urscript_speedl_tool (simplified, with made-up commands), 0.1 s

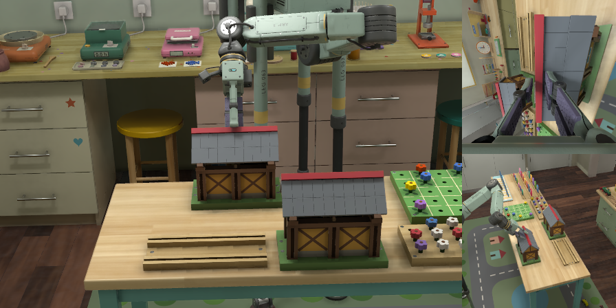R -13 636 1594, 0 71 -70, 0 70 71, 24. Base. Camera 831, -1 41 91, 100 3 0

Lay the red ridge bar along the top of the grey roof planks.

speedl(in_tool([0.000, -0.006, -0.077, 0.00, 0.00, 0.00]), a=5)
rq_move(204)
set_base([0.000, 0.000, 0.00])
